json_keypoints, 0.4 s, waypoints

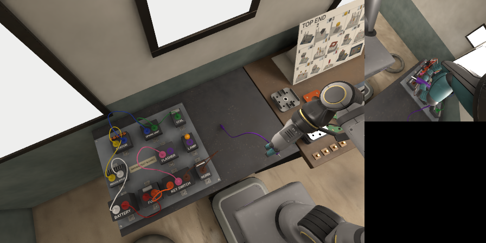R 314 29 317, 0 6 -100, -13 99 6, 1, tips 15 29 90, 17 47 92, 6 38 53. Base. Camera 287 291 901, 35 -9 -93, -41 -91 -6
{"arm": {"points": [313.9, 21.8, 436.6, 315.8, 18.5, 316.2, 313.0, 39.7, 317.5], "thumb": [15.0, 28.6, 90.2], "index": [17.2, 47.3, 91.8], "middle": [5.8, 37.9, 52.5]}, "base": [0.0, 0.0, 0.000]}

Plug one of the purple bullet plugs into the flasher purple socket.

{"arm": {"points": [315.4, 22.2, 435.7, 315.6, 19.2, 315.4, 313.1, 39.0, 316.5], "thumb": [16.0, 32.6, 89.2], "index": [16.2, 43.3, 89.8], "middle": [5.8, 38.0, 53.3]}, "base": [0.0, -0.3, 0.000]}
